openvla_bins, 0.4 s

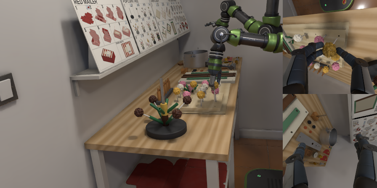R 507 -437 1917, -38 33 87, -37 -91 19, 126, tips 0 -75 146, 12 74 147, -12 74 147. L 347 -45 1265, 16 73 66, -43 66 -62, 31, tips 0 24 144, 12 -24 146, -12 -24 146. Base. Camera 507, -12 -95 -29

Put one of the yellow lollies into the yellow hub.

128 128 128 128 128 128 255 128 128 128 128 128 128 128 128 128 103 116 84 145 107 159 33 128 128 128 128 128 128 128 128 128 128 128 128
